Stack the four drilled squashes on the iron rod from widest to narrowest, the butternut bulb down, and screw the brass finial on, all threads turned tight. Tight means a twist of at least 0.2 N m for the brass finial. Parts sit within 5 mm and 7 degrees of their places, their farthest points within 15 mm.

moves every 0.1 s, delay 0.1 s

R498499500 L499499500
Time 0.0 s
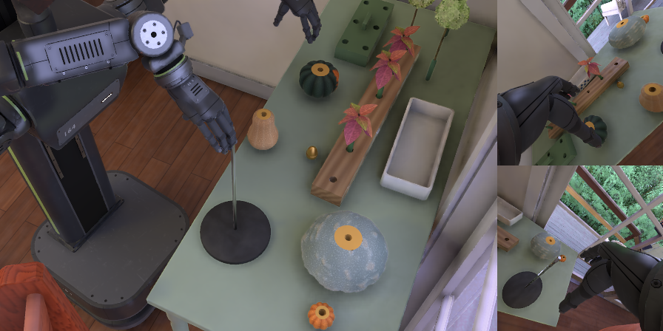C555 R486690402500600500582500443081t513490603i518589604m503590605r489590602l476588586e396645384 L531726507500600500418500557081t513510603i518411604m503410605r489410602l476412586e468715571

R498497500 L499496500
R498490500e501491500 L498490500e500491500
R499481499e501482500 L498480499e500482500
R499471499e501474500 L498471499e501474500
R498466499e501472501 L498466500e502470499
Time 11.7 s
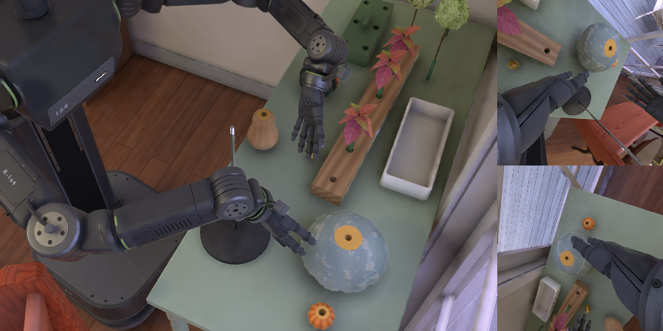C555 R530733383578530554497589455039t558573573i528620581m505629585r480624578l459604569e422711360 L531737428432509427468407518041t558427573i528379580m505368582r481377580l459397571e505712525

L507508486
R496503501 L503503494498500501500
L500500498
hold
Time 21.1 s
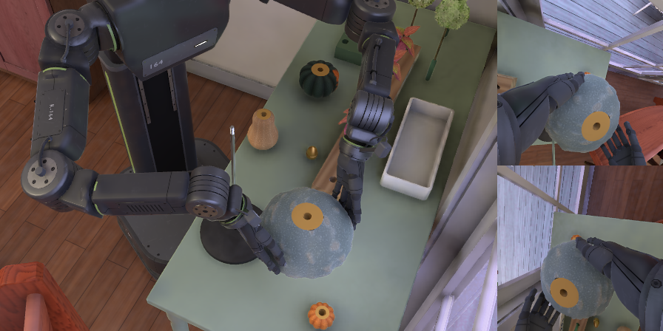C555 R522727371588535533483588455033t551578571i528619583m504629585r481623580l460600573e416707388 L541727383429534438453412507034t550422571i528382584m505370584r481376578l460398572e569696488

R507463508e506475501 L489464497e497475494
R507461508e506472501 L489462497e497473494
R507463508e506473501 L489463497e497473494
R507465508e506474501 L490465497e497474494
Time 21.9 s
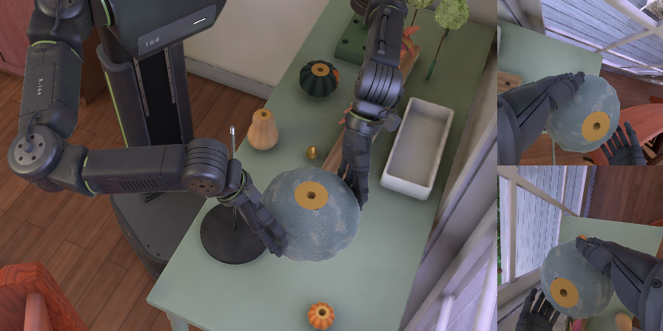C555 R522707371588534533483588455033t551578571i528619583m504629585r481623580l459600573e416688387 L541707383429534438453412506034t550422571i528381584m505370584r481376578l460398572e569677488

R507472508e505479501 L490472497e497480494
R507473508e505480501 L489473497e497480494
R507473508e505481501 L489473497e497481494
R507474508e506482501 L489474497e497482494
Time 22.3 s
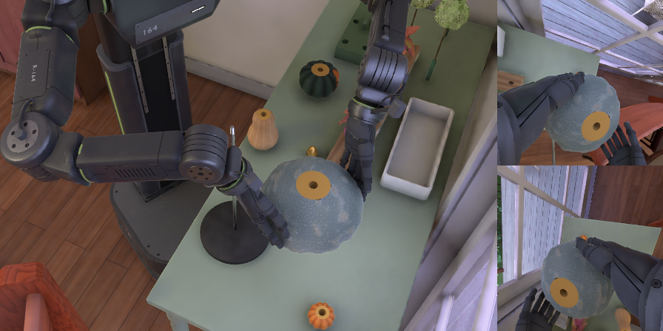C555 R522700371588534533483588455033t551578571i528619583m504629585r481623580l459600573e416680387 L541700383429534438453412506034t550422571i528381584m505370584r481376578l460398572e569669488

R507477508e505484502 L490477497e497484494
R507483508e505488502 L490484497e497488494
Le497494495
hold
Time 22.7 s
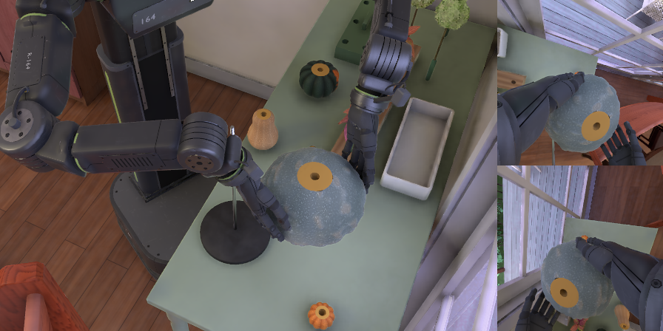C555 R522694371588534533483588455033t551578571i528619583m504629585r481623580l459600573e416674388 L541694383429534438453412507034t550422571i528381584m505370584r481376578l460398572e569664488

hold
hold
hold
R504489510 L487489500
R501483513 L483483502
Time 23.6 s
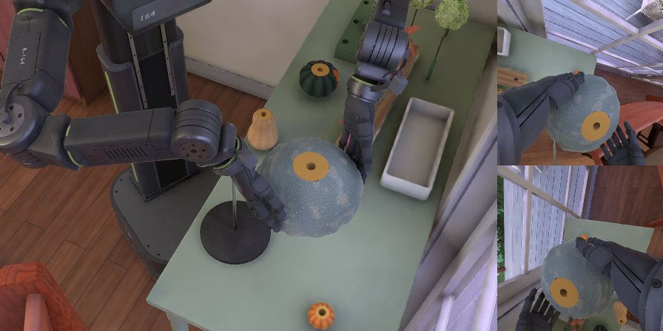C555 R518685375588534533483588455033t551578571i528619583m504629585r481623579l459600573e412670387 L536685386429534438453412506034t550422571i528381583m505369584r481375578l460398571e570659490

R479438530r501490511e478456497 L461439519497500503500
R475437533e476455500 L457437522e499484500
R469442538502500496500e470457504 L452442526497502504500e499477503
R464451543503502496500e464466507 L448451530497504504500
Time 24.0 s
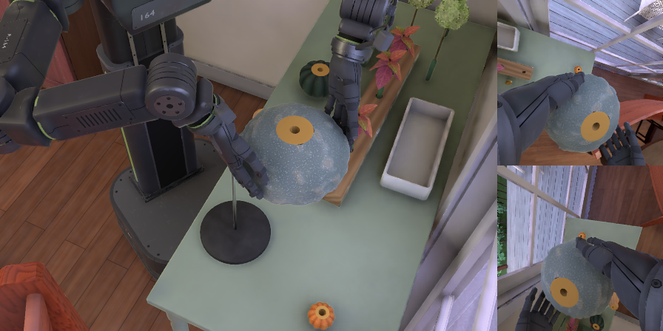C555 R508667383588534534484587454034t551578571i528619583m504630585r481624579l459601573e403655387 L527667394430534437452412505034t550422571i528381583m505369584r481375578l459397571e570651492

R460468547503505496500e461479509 L446467532497507505500
R459483548503507495500e461492510 L446483532498508505500
R465496544502507495500 L451496528498509504500
R472503537502506495500 L458503522498508504500
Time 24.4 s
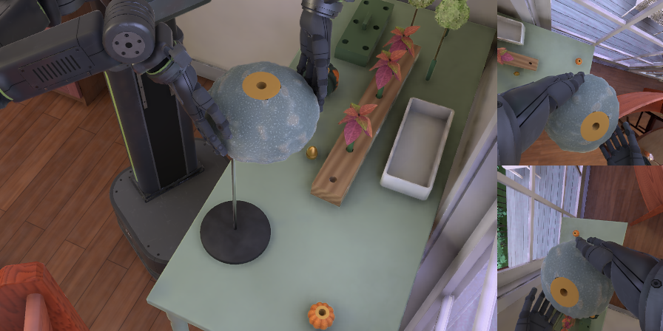C555 R495659394590534528481588456034t551578571i528619583m505630585r481624579l459601573e389649391 L514660404427534441453412508034t550422571i528381583m505369584r481375577l459397571e571645495

R482506529502504496500 L467505515497507504500
R490505522502503496500 L475505510497505505500
R498502516
L487500502498502505500
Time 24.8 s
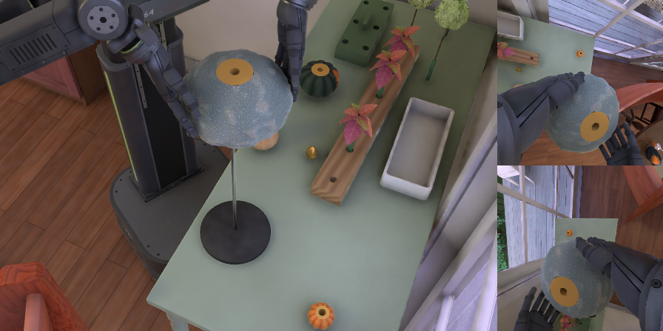C555 R487662402591534523478587457034t551578571i528620582m504630584r481624579l459601573e383650393 L507662410423534446453412511034t550422571i528381583m505369583r481375577l459397571e571646495

R506498508502500495500 Li500502502
R507497507 L490497499
hold
hold
hold
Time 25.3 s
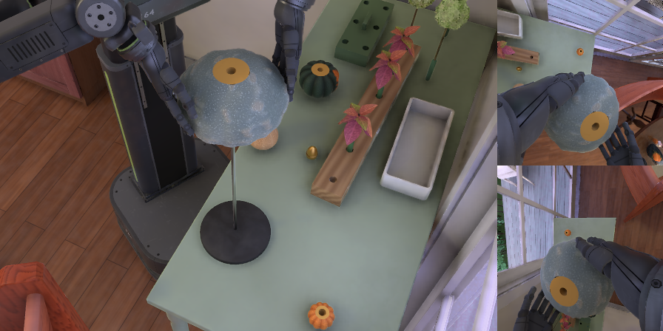C555 R487662402591534523478588457034t551578571i528620582m504630584r481624579l459601573e382650393 L506662411422535447453412511034t550422571i528381583m505369583r481375577l459397571e571646495

R507501505 L489502497
R506506503502500496500 L488507496
R506510503 L488511496
R506511504 L489512496
R507514505 L490514498
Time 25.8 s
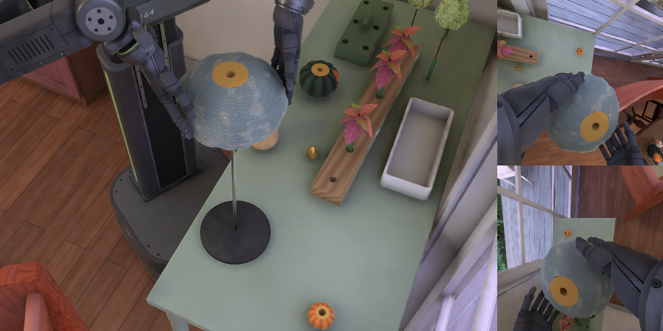C555 R486665402591535523477587457034t551578571i528620582m504630584r481624578l459601573e382652393 L506665410422535447453412511034t550422571i528381583m505369583r481375577l459397571e571648495

R507517506 L491518499
R507526506 L491526499
R507536506 L491536499
R507547505 L490547498
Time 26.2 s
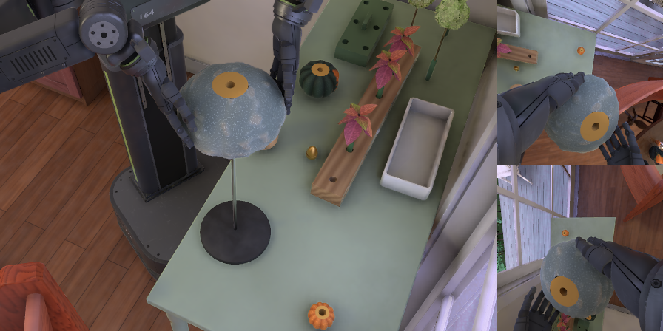C555 R486674402591535523477588457034t551578571i528620582m504630584r481624578l459601573e380655394 L506674410422534447454412512034t550422571i528381583m505369583r481375577l459397571e572653495

R507555505e499516500 L490556499e501531500
R507560506e498523501 L490561499e500534501
R507562506 L490563499e499535500
R507564506 L490563499e497537499
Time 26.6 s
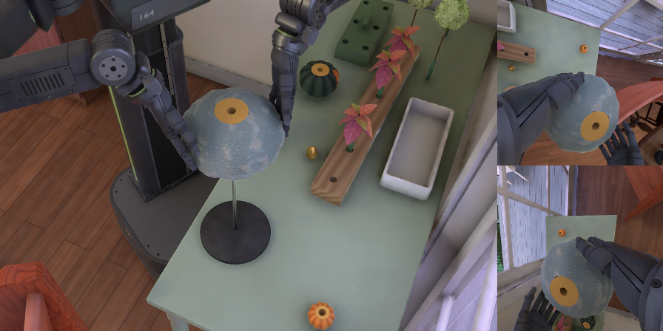C555 R486694401591535523477588457034t551578571i528620582m504630584r481624578l459601573e378661395 L506694410422534447454412512035t550422571i528381583m505369583r481375577l459397571e573662497

R507564506 L490564499e496537499
R507564507 L490565500e494538499
R506564507 L490565500e493538499
R507563507 L490565499e491538498
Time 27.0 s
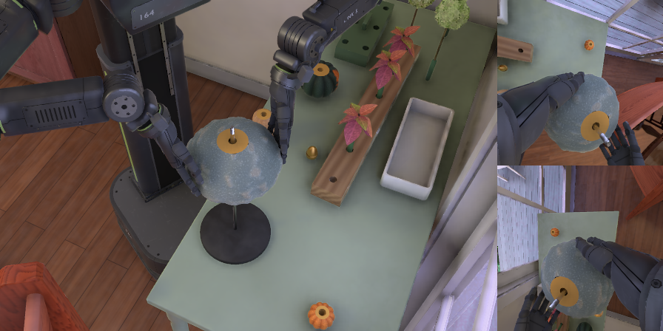C555 R486715401591534523477588457034t551578571i528620582m504630584r481624578l459601573e378670395 L506715410422534447454412512035t550422571i528381583m505369583r481375577l459397571e572672497

R507563506 L490564499e489538497
R507563506 L490564499e488537497
R507563506 L490564500e486537496
R507562506 L490562499e485535495
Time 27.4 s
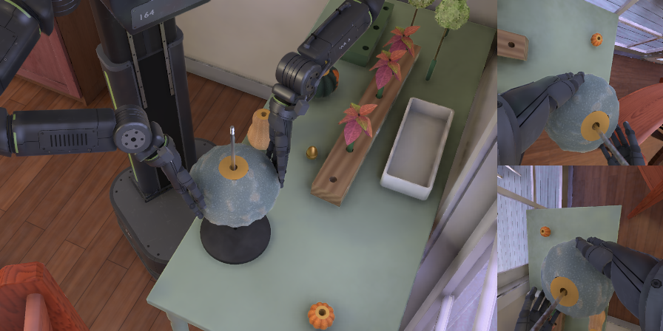C555 R486734401591534523478588457034t551578571i528620582m504630584r481624579l459601573e381679396 L506734410422534447454412512035t550422571i528381583m505369583r481375577l459397571e569683497

R507559507 L490559499
R507550507 L490551499
R507541507 L490541499
R507528506 L490529499
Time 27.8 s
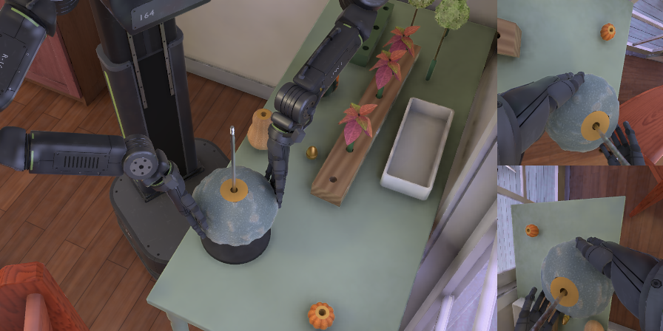C555 R486754401591534523478588457034t551578571i528620582m504630585r481624579l459601573e384688398 L506753410422534447454412512035t550422571i528381583m505369583r481375578l459397571e564692497

R507519506 L490519499
R508511506 L490512499
R508507506 L491508498
R509503505 L491504498
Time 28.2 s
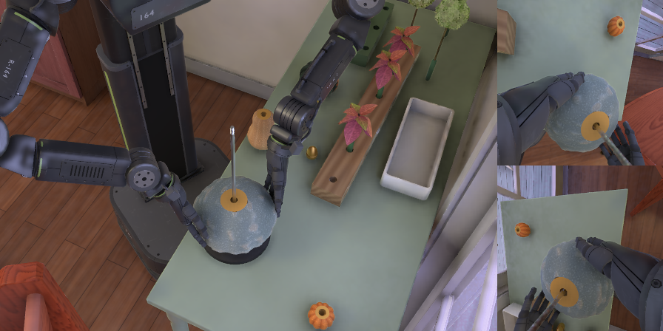C555 R486761401591534523478588457033t551578571i528619583m505630585r481624579l459600573e386691399 L506761410422533447454412512034t550422571i528381583m505369584r481375578l459398571e562696496

hold
R509500505
hold
hold
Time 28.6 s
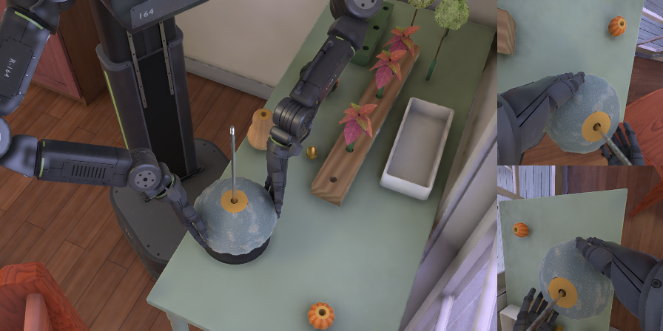C555 R486762402591535523477587457033t551578571i529618583m505629586r482623581l460599574e386691399 L506762410422534447453412512033t550422571i529382584m506370585r481376579l460398572e562696496

hold
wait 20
R507499504m499499501 Li499500500m499506506r500503503
R504498503i499499501r500492508l501497503 L493500500t501500500i499499499m499505506l500502502
R501498501t503498501i499501498m499501499r499497504l500501499 L497499501t504502501i500497497m499502502r499501501l499500500
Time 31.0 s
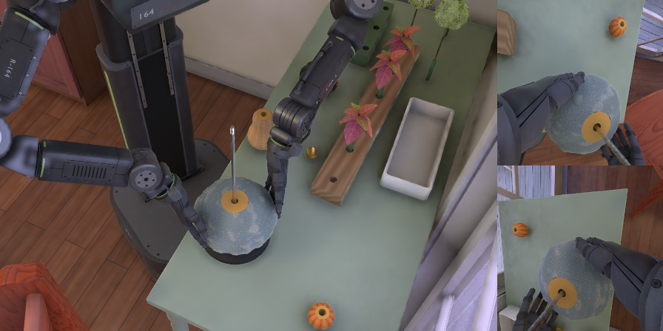C555 R486762402591536523477587457032t551578571i529618584m505629586r482622581l460599575e386691399 L506762410423535447453413511033t550422571i529382584m506371586r481376579l460398572e562696496

R497498500t506496502i500504495m499503496r499501499l499504495 L501498503t506503502i500496495m498498498r499500500l499498497e503496502
R494498499t506496502i500504495r499502497l498505494 L505498504498500505500t506504502i500496495m498498497r499499499
R490498497502500496500t505497501m500503496r499501498 L509497505t504503501m498498497
R487497496 L513495507
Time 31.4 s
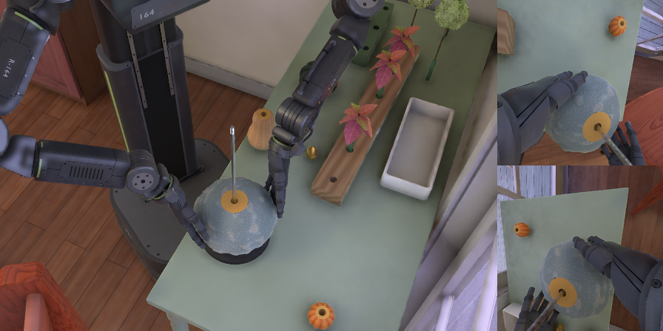C555 R485761401592532523480588458039t556575573i529622579m505630585r481624580l459604569e384691399 L507761411421532447456411513039t556425573i529378579m505370584r481376579l459397571e564694497

R484492494i500501499 L516486510
R482485493 L518476512m500498497
R482471495r500502497 L517462516499500501500
R485457499500499500500e481468498 L516452522e520469528
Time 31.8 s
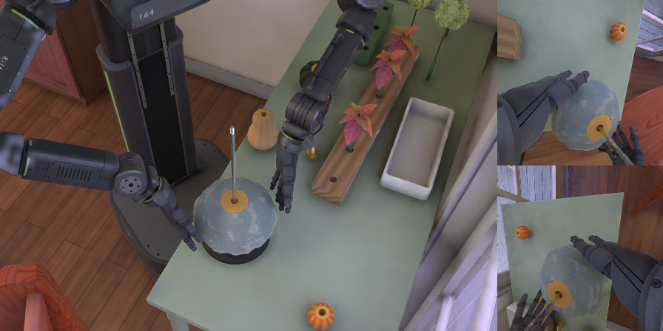C555 R479757399592530524481589459041t558574573i529623578m505632582r481622581l458604568e379686400 L513755414421530447457410513041t558426573i529377578m504370585r481375578l459397571e568689502

R496446502502498500500 L522455535499501503500
R508441504503496501500 L529465546498502505500
R520447508505495505500 L533476550496503505500
R526457513507495509500 L533481547493503504500
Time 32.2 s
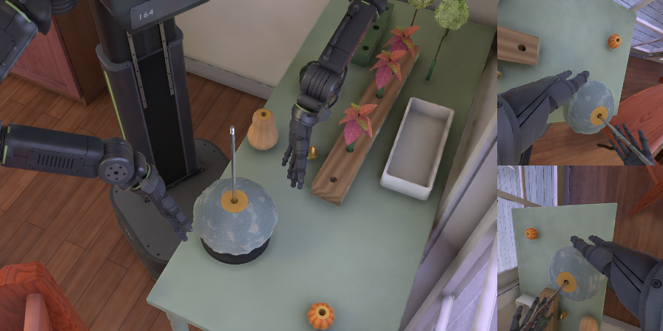C555 R480740399591531527481590461041t558574573i529623578m505632582r481622581l458604568e376676398 L522742426419526447461409515041t558426573i529377578m504370585r480375578l459397571e574680517

R524470515507497510500 L526486537493503502500
R518480513505498508500 L519489526493503501500
R509489508 L510493515
R503495504501499502500
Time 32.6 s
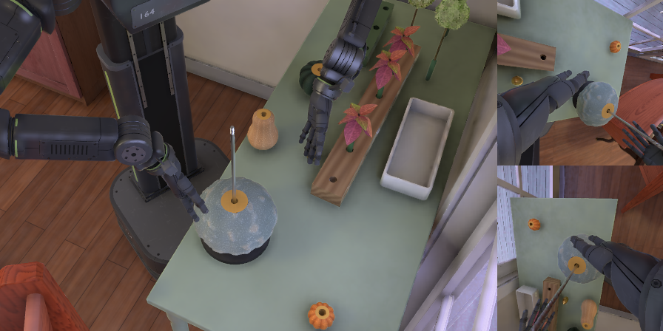C555 R486732403587537531473590466041t558574573i529623578m505632582r481622581l458604568e383673394 L529738436417521448463410522041t558426573i529377578m504370585r480375578l459397571e575676530

hold
hold
hold
hold
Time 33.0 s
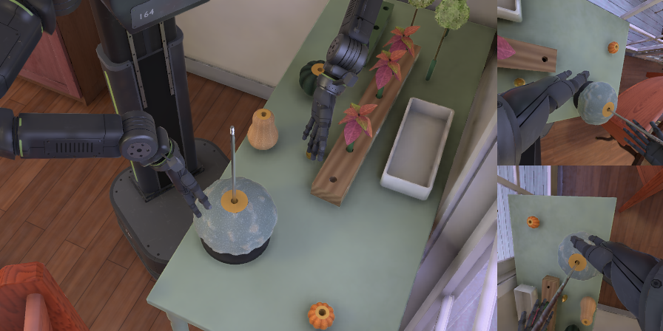C555 R487731404587538532473590466041t558574573i529623578m505632582r481622581l458604568e384673394 L530738437417520448463410524041t558426573i529377578m504370585r480375578l459397571e575676531

hold
R500500501 L499500501
L499500502
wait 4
B493504500
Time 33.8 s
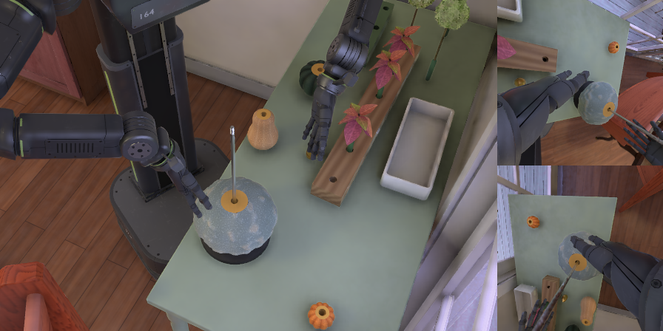C555 R487732404587538532473590467041t558574573i529623578m505632582r481622581l458604568e384673393 L530738437417520448463410524041t558426573i529377578m504370585r480375578l459397571e575676531

B482511499
B470519499
B460525499
B453530498
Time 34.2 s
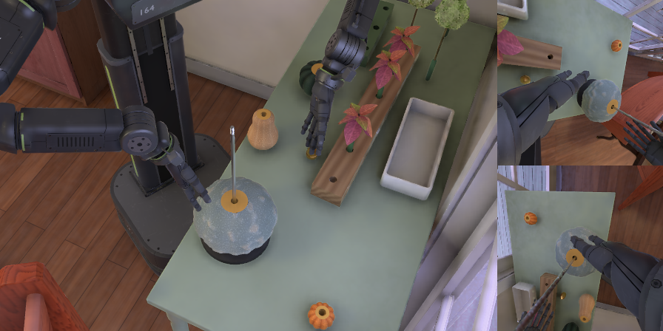C555 R486732413587538532473590467041t558574573i529623578m505632582r481622581l458604568e383673407 L529738447417520448463410523041t558426573i529377578m504370585r480375578l459397571e574676545

B451532498
B452531498
B456528499
B464523499
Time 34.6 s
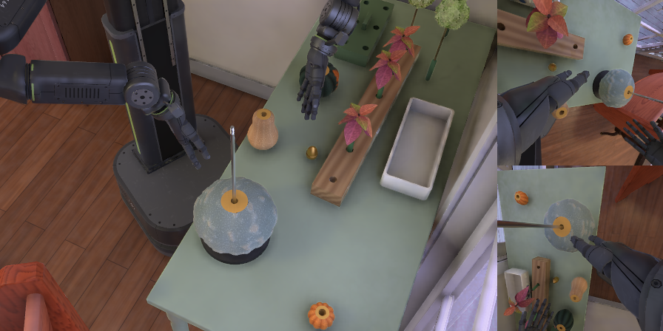C555 R485731442587538532472590466041t558574573i529623578m505632582r481622581l458604568e382673432 L528738475416520449464410524041t558426573i529377578m504370585r480375578l459397571e574676569

L499500498 B475516499
B487508499
hold
hold
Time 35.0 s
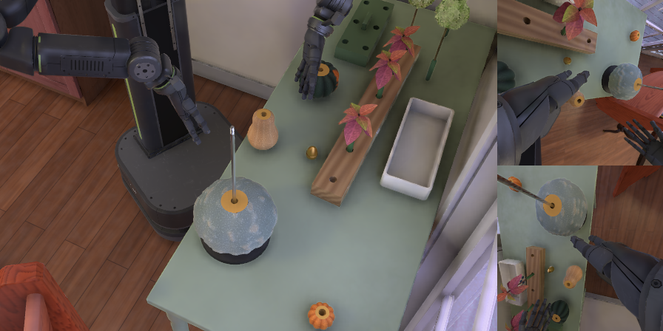C555 R484731451587538531472590466041t558574573i529623578m505632582r481622581l458604568e381673441 L528738484416520449464410524041t558426573i529377578m504370585r480375578l459397571e573676576

hold
hold
hold
hold
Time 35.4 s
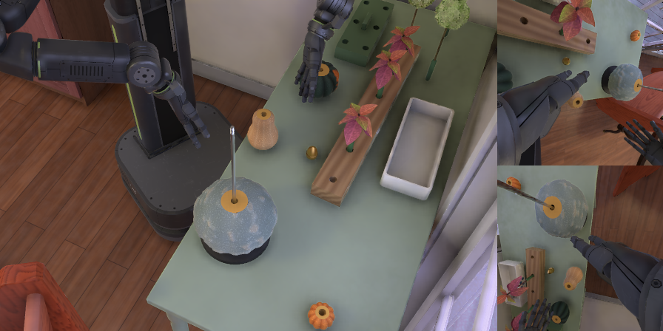C555 R484732450587538531472590467041t558574573i529623578m505632582r481622581l458604568e381673441 L528738482416520449464410524041t558426573i529377578m504370585r480375578l459397571e573676576

hold
hold
R504497505500500501500 L502500503
R510493513501500502500 L504500507500499500500
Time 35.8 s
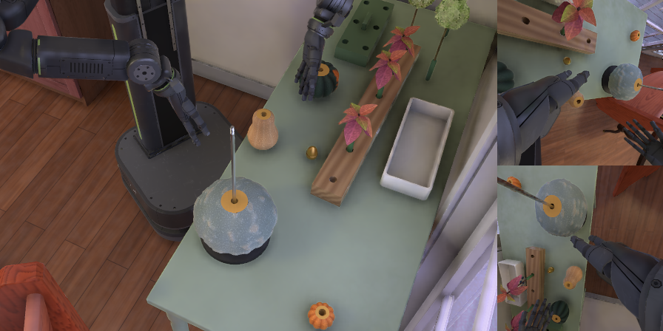C555 R484732450587538531472590467041t558574573i529623578m505632582r481622581l458604568e381673441 L528738482416520449464410524041t558426573i529377578m504370585r480375578l459397571e573676577

R519488524501500503500 L508500513500498500500
R528485533501500504500 L512501517500497499500
R536484541502499505500 L516502522501496499500
R541485546502499505500e562505489 L520503527501495499500
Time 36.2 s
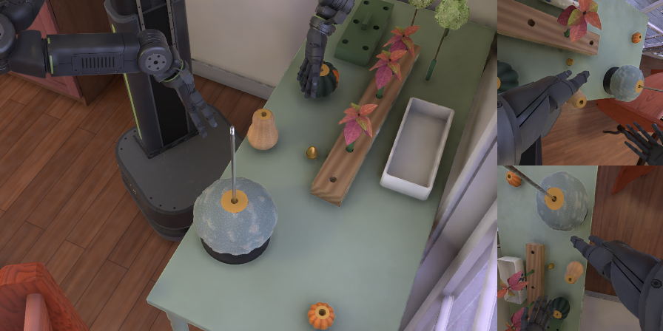C555 R491728457585541532469590468041t558574573i529623578m505632582r481622581l458604568e392675437 L531738486418521447463410523041t558426573i529377578m504370585r480375578l459397571e573675582

R544488549501499504500e569506493 L523503531501494500500
R545491551500499503500e572507498 L525503533501494500500
R545497552500498502500e573511505 L525502535501494499500
R545502552499498501500e572513511 L526503535502494499500
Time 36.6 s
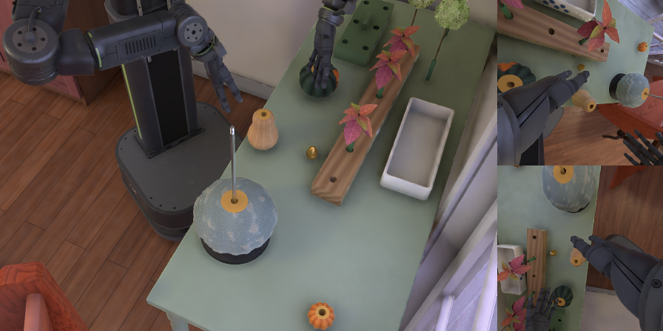C555 R506725472583545534465588469041t558574573i529623578m505632582r481622581l458604568e414677435 L539740496421522442461410519041t558426573i529377578m504370585r480375578l459397571e571671592

R544508552499498500500e569515517 L526503535502494499500
R544513551498497498500 L526503535502494499500
R542518550497497497500 L526503535501494499500
R541523548496497496500 L525503535501494499500
